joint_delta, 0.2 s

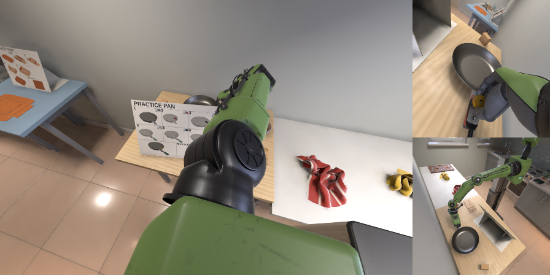R joints -56 76 37 47 81, 142 -743 71, -7 -3 -100, 99 -14 -7, 24, tips 14 25 124, 24 64 125, 6 64 125, -10 43 56. Torso joints 814. Base. Head -74 56. Camera 69 -69 697, 15 -54 -83, -96 -27 0

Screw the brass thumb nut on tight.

R500496504478586485t502515496i498492497m500491497r500500500 T504 B500500500
